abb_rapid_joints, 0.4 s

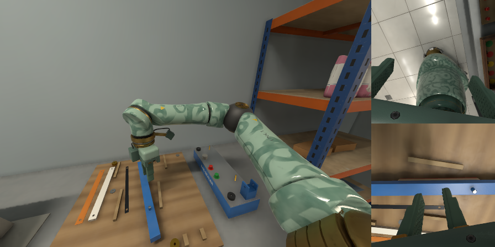R joints 128 45 -100 101 -112 112 -63, 549 -219 112, 0 0 -100, -99 14 0, 28. L joints 63 96 -35 144 142 -116 119, 331 350 63, -7 -1 -100, 49 -87 -3, 110. Torso joints 152. Base. Head -46 20. Camera 223 -67 422, 65 -67 -35, -72 -70 0
T_ROB_R: MoveAbsJ [128.5,44.7,-99.7,101.2,-111.6,111.8,-62.8], vmax, fine, tool0;
T_ROB_R: g_MoveTo 27.6;
T_ROB_L: MoveAbsJ [62.8,96.1,-35.0,143.9,142.2,-115.9,118.6], vmax, fine, tool0;
T_ROB_L: g_MoveTo 110.0;
Set_torso [151.6];
Set_base [0.0,0.0,0.0];
Set_head [-45.8,20.3];

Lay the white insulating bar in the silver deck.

T_ROB_R: MoveAbsJ [127.6,37.4,-100.6,94.9,-110.4,109.4,-78.0], vmax, fine, tool0;
T_ROB_R: g_MoveTo 30.6;
T_ROB_L: MoveAbsJ [62.8,96.1,-35.1,143.9,142.1,-115.8,118.5], vmax, fine, tool0;
Set_base [-0.1,-0.1,0.0];
